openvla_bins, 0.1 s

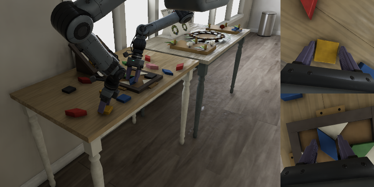R -50 -89 1346, -22 96 15, -80 -27 54, 53. L -178 63 1098, -34 77 53, 25 -47 84, 64. Base. Camera 603, -2 -88 -48

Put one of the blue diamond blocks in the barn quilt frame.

128 128 128 128 128 128 147 128 128 128 128 128 128 125 128 128 128
